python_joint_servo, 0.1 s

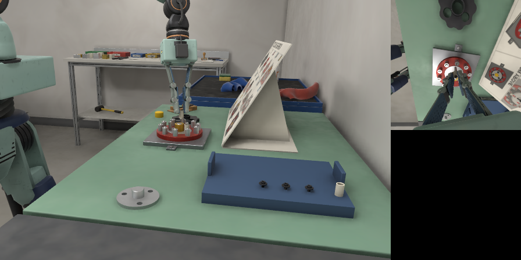R joints -63 44 -35 107 14 39 90, 446 209 936, 10 -24 -97, 91 41 -1, 13. Torso joints 437. Base. Camera 623 -681 1137, -14 95 -29, 99 15 2
arm.servo_j([-1.098, 0.767, -0.616, 1.871, 0.246, 0.679, 1.569])
arm.gripper.move(0.013)
torso.move(0.437)
base.move(0.000, 0.000, 0.000)

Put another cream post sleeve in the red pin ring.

arm.servo_j([-1.080, 0.803, -0.595, 1.867, 0.262, 0.647, 1.564])
arm.gripper.move(0.011)
